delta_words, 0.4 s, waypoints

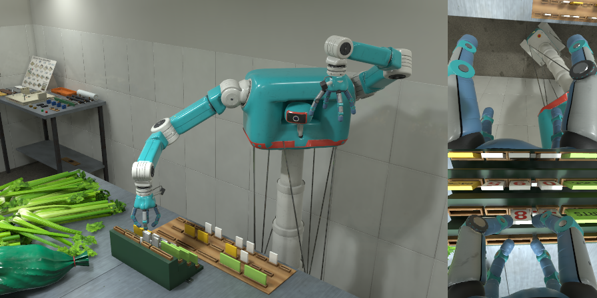R -286 901 1549, 1 100 -5, 8 -5 -100, 37, tips 0 -25 123, 25 0 123, 0 25 123, -25 0 123. L 365 442 1504, 0 100 0, -99 0 -14, 126, tips 0 73 123, 73 0 123, 0 -73 123, -73 0 123. Base. Camera 1063, 0 36 93, 100 -1 0

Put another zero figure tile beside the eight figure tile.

R right 70 up 10 away 10 tipaway 0 open 1t500499500i500500500m500501500r500500500 L right 1 B500500499
